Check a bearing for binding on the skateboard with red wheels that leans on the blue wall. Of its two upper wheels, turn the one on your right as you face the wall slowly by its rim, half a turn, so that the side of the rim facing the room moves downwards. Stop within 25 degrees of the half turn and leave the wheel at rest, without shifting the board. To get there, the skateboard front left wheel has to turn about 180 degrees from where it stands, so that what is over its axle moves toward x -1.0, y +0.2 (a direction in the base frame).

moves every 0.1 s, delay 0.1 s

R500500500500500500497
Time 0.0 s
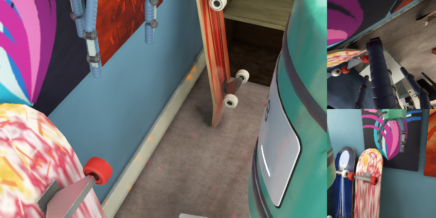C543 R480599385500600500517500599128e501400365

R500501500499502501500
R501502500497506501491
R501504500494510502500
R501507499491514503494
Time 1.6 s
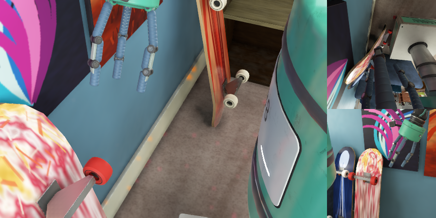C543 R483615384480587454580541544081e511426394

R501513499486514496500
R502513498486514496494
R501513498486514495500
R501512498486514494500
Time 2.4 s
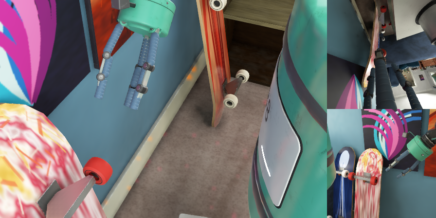C543 R483625383471569433593536496069e514447410

R500512497485511493500
R500512496485511492500
R499512496484510491500
R500512495484509491500
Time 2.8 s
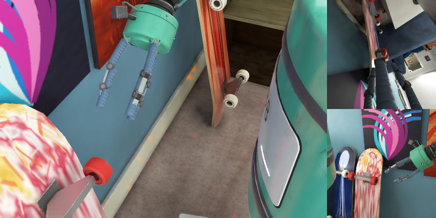C543 R483630382467556424594521474066e516461417

R499513495484509491500
R499512495484509491500
R498511494484508491500
R498511494484507490500
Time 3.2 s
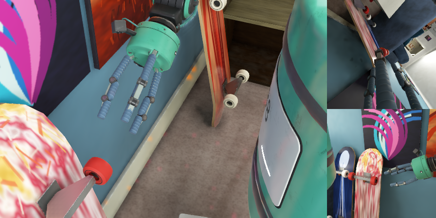C543 R483635380464542417592501460066e517476422

R498511493484506490500
R498511494484506490500
R498510492483506489500
R497510492483505489500
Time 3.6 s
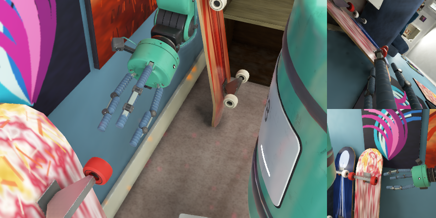C543 R482640377461528412586477455066e517491425

R497509492483504489500
R498507493483503489500
R498505494483503489500
R498504495484502489500
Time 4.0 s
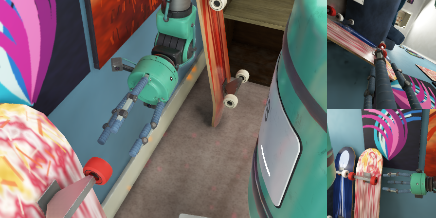C543 R481644374460510409577450461066e516510425

R499502496486501491500
R499501498490501494500
R499501498495501497500
hold
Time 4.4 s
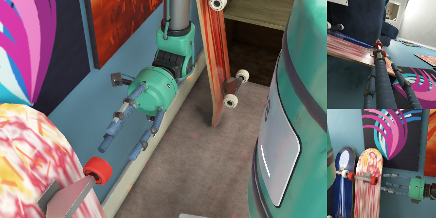C543 R480644373460500409571437468066e516518424

R500500500
R501500500500500500500
hold
R499500496
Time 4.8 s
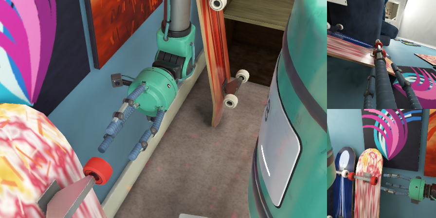C543 R480644373459500409571437468066e516518424

R497501491
R494501484
R492501478
R490501474
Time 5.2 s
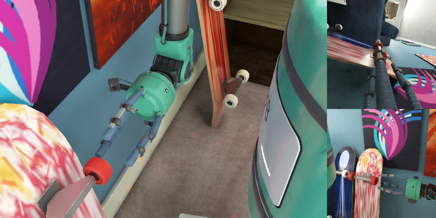C543 R478645367460500409571437469066e513518423

R489501473
R490500477
R491499481
R494499487
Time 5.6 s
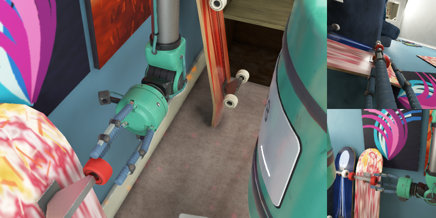C543 R474645357460500409571437469066e507518419

R496500491
R498500496
hold
hold
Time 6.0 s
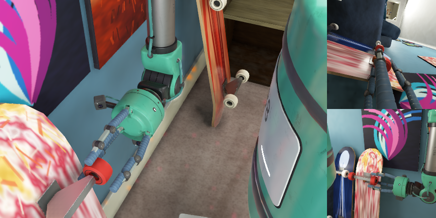C543 R473645355459500409571437468066e505517418

R501500500500500500481
R500500499500500501500
R500500499501500502500
R500499500501500503500
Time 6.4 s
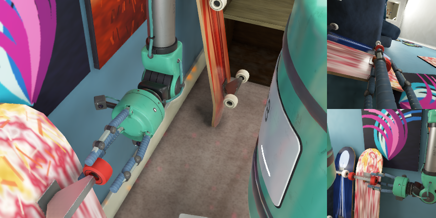C543 R473645354459500409572438468066e505518418

R500499501502500503500
R500500500502500504500
R500500500503500506500
R500500500505500511493
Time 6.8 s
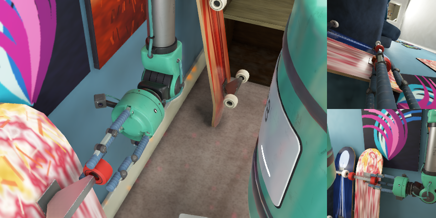C543 R473645355460500409575443467052e505517418

R500500500507500515504
R500500500508500519500
R500499500509500522500
R500499500510500523500
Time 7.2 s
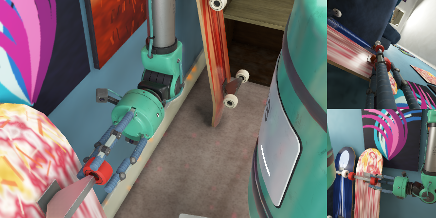C543 R473645355459500409586465462051e505517417

R500499500510500523500
R500499500510500523500
R501499500510500523500
R501499500510500523500
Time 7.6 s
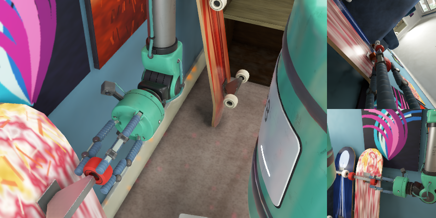C543 R473645355459500409591501459052e506517416

R501499500510500523500
R500499500510499524500
R500499500510499523500
R500499500510500523500
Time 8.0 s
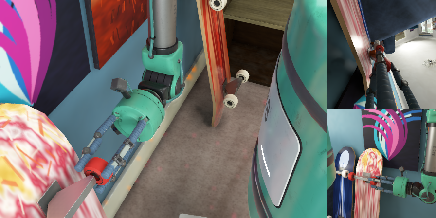C543 R473645354459500409583541463052e506517415

R500499500510500523500
R500499500510500523500
R501499500510499523500
R501499500510499523500
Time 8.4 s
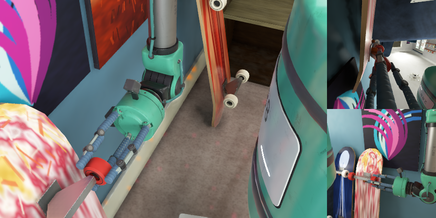C543 R473645355459500409567568470052e507518414

R500499500510499523500
R500499500510500523500
R501499500510500523500
R500499500510500523500
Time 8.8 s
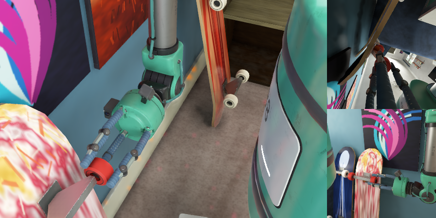C543 R473645355459500409541589482052e507518413

R500499500510499523500
R500499500510499523500
R501499500510499523500
R500500500510500523500
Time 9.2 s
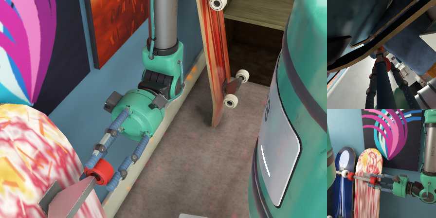C543 R473645355459500409505600498052e508518412

R501500500510500523500
R501500500510500523500
R500500500510500523500
R500500500510500523500
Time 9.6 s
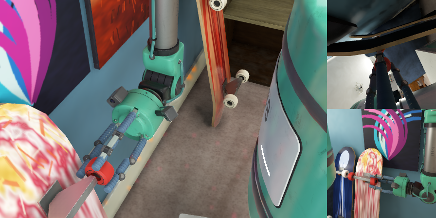C543 R473645355459500409472595513052e509518411

R500500500510499523500
R500500500510499523500
R500500500510500523500
R501501499509500521500
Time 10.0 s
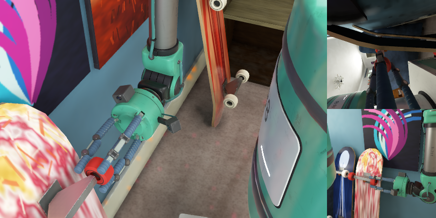C543 R473645355459500409446581524052e509518410

R501501499508500518500
R500501500506500512500
R500501500503500507500
R500501500501500504500
